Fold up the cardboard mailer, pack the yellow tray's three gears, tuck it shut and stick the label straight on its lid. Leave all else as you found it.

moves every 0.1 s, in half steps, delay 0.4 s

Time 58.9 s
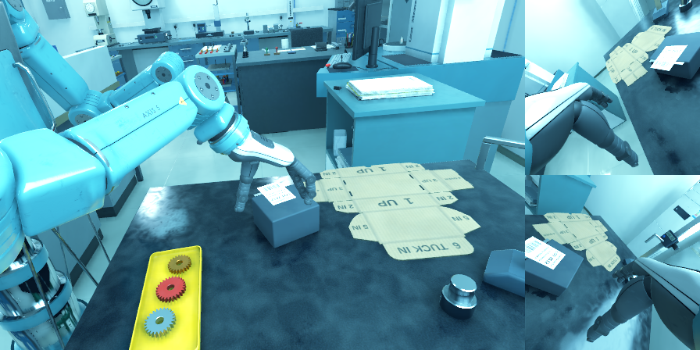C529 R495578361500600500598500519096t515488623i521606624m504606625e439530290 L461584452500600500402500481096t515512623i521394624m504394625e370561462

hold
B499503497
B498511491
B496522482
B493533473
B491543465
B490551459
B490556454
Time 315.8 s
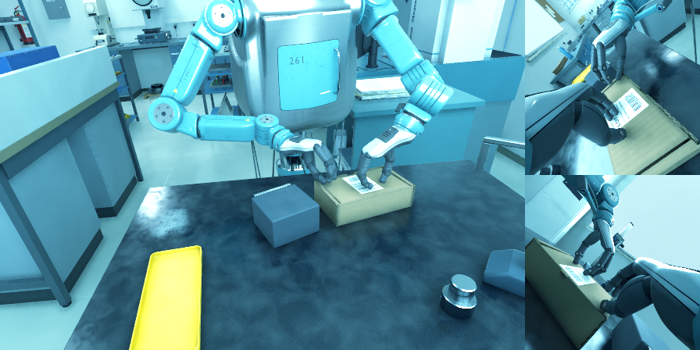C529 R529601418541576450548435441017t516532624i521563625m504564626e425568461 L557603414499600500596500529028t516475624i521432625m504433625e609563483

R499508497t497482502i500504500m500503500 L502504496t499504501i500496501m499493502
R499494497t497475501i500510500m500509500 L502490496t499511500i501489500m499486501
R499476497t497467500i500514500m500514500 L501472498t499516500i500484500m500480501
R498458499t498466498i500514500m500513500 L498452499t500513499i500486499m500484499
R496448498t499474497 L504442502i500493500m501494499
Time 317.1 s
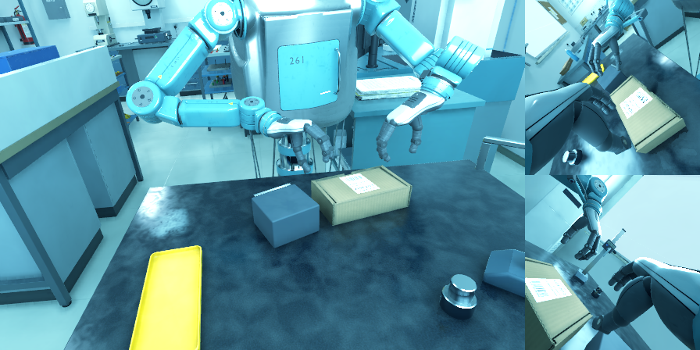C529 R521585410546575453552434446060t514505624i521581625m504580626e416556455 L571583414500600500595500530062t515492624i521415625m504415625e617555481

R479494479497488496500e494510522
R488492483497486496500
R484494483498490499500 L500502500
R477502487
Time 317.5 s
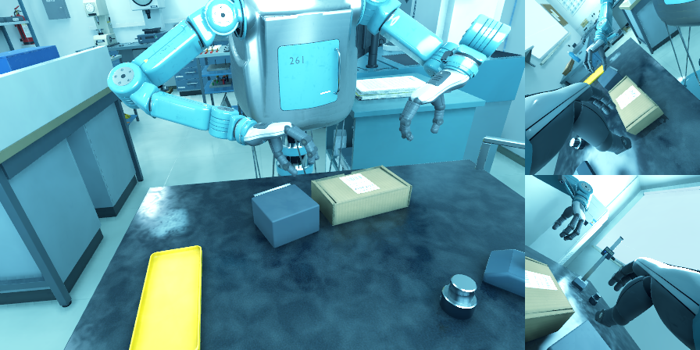C529 R512582402557572460559431458053t515512624i521581625m504580626e406545457 L584576421500600500595500530061t515492624i521415625m504415625e627553488

hold
hold
hold
hold
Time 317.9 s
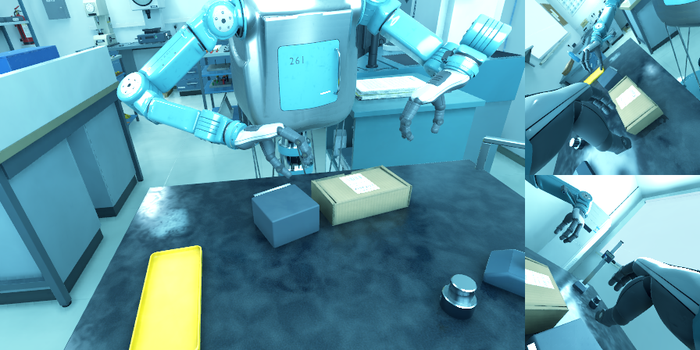C529 R508581398561571464561430464053t515513624i521581625m504580626e407553465 L584576421500600500596500530061t515492624i521415625m504415625e627553488

hold
R500498500
hold
hold
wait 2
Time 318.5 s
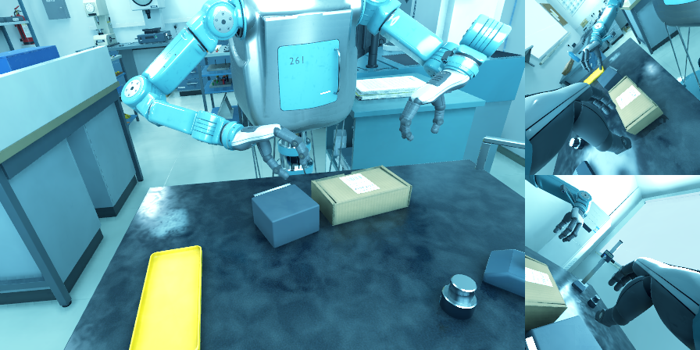C529 R507581398561571464561429464053t515513624i521581625m504580626e408555468 L584576421500600500596500530061t515492624i521415625m504415625e627553488

hold
hold
hold
hold
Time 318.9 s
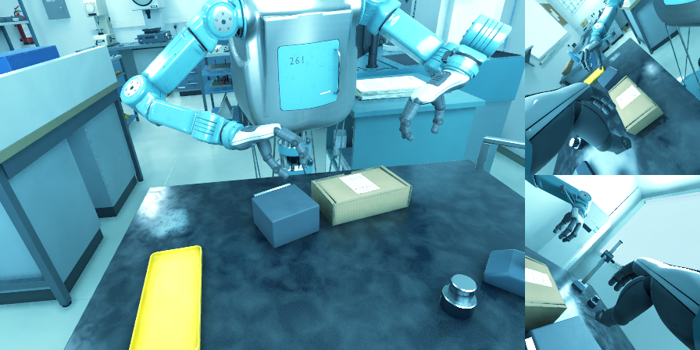C529 R507581398561571464561429464053t515513624i521581625m504580626e408555468 L584576421500600500596500530061t515492624i521415625m504415625e627553488

hold
hold
hold
hold
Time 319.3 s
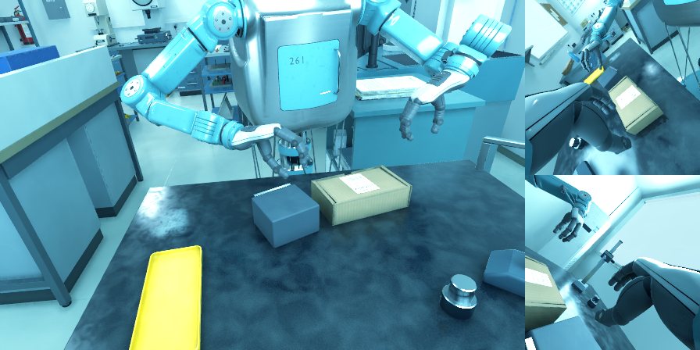C529 R507581398561571464561429464053t515513624i521581625m504580626e408555468 L584576421500600500596500530061t515492624i521415625m504415625e627553488

done
